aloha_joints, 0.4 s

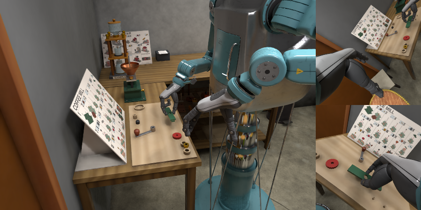R joints -7 25 -35 124 -1 -63 47, 329 -104 64, -1 24 -97, 100 5 0, 10, tips 15 29 124, 15 64 125, 6 44 63. L joints 117 111 -126 138 74 -49 0, 309 350 241, 0 0 -100, -86 50 0, 96, tips 15 12 123, 21 -106 124, 4 -106 125. Torso joints 390. Base. Camera 509 822 588, -12 -88 -46, -99 16 -5
[2.038, 1.938, -2.194, 2.411, 1.290, -0.863, -0.002, 1.00, 0.015, 0.012, 0.123, 0.021, -0.106, 0.124, 0.004, -0.106, 0.125, -0.114, 0.444, -0.609, 2.156, -0.023, -1.100, 0.817, 0.11, 0.015, 0.029, 0.124, 0.015, 0.064, 0.125, 0.006, 0.044, 0.063, 0.390, 0.000, 0.000, 0.000]

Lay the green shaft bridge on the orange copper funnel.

[2.038, 1.938, -2.194, 2.411, 1.289, -0.864, -0.001, 1.00, 0.015, 0.012, 0.123, 0.021, -0.106, 0.124, 0.004, -0.106, 0.125, 0.021, 0.618, -0.448, 2.232, 0.294, -1.199, 0.777, 0.00, 0.016, 0.041, 0.120, 0.017, 0.053, 0.121, 0.006, 0.044, 0.063, 0.390, 0.000, 0.000, 0.000]
